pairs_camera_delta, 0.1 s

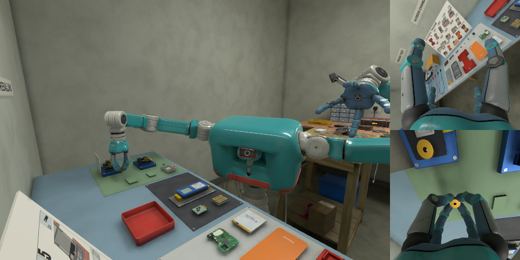R -323 164 835, 2 98 20, 95 4 -30, 13, tips 0 -12 123, 12 0 123, 0 15 123, -14 0 122. L 411 -52 508, -70 51 -50, -60 -6 80, 126, tips 0 73 123, 73 0 123, 0 -73 123, -73 0 123. Base. Camera 370, -2 -98 -20

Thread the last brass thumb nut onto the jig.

R: position x=+14 y=-16 z=+52 rotation rx=-0.6 ry=-25.4 rz=-5.9 grip=-13 thumb thumb_x=+0 thumb_y=+13 thumb_z=-7 index index_x=-15 index_y=+0 index_z=-8 middle middle_x=+0 middle_y=-17 middle_z=-9 ring ring_x=+16 ring_y=+0 ring_z=-9 | L: position x=+0 y=+0 z=+0 | base forward=+0 left=+0 turn_left=+0.0
